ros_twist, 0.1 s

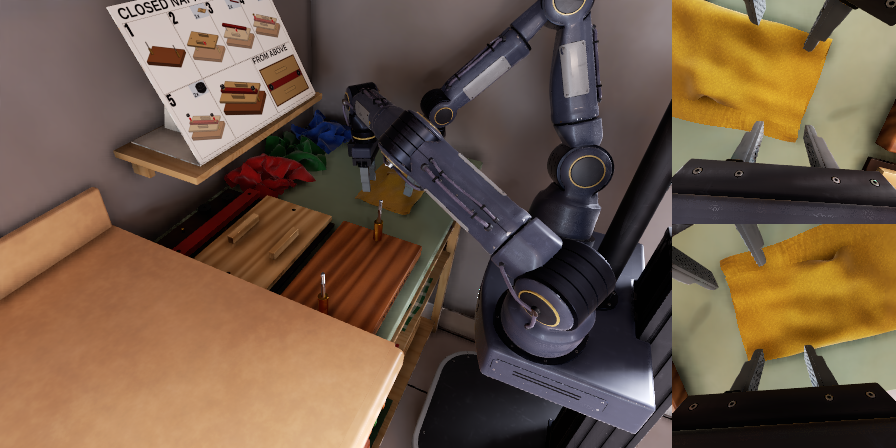R 412 -171 52, 14 0 -99, -17 -99 -2, 50. L 526 -142 50, -14 0 -99, -17 98 2, 50. Base. Camera 161 797 680, 35 -71 -61, -89 -45 1

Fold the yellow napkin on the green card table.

right_twist: {linear: {x: -0.009, y: 0.100, z: -0.039}, angular: {x: -0.05, y: -0.06, z: 0.52}}
right_gripper: {position: 0.050}
left_twist: {linear: {x: -0.017, y: 0.000, z: -0.029}, angular: {x: -0.06, y: 0.00, z: -0.56}}
left_gripper: {position: 0.050}
cmd_vel: {linear: {x: 0.000, y: 0.000}, angular: {z: 0.00}}
